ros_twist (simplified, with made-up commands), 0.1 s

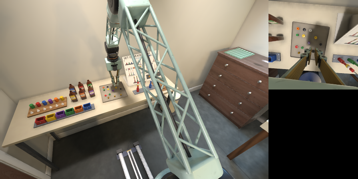R 910 10 119, 1 1 -100, -4 -100 -1, 14. Camera 57 178 803, 69 -28 -67, -38 -92 0

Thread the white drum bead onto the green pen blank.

twist: {linear: {x: -0.055, y: -0.196, z: 0.099}, angular: {x: 0.00, y: 0.00, z: 0.00}}
gripper: {position: 0.009}
